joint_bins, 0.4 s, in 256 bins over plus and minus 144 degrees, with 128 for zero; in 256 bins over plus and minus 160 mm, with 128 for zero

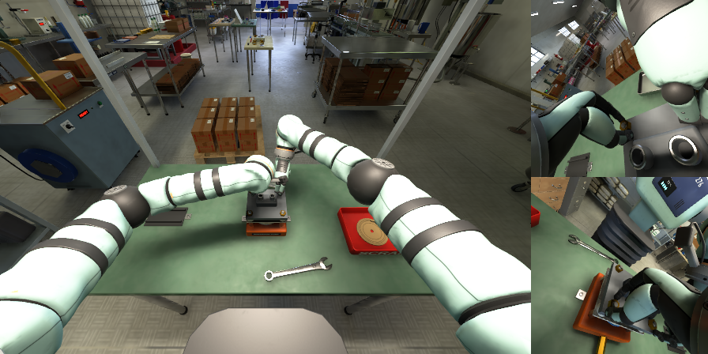R joints 81 16 -65 36 156 -135 -74, 505 -56 121, 0 -1 -100, -95 31 0, 9, tips 13 24 105, 13 54 105, 6 36 62. L joints 67 28 -64 98 76 -127 142, 506 50 120, 0 0 -100, -92 -40 0, 8, tips 13 -25 104, 13 -54 105, 5 -36 62. Torso joints 289. Base. Head 0 42. Camera 119 0 598, 69 0 -73, 0 -100 0

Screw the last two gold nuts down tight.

126 132 129 134 125 136 132 0 129 136 126 129 121 126 128 128 127 127 130 128 130 124 135 117 0 129 120 126 130 136 125 128 128 126 128 128 128 128 128 128
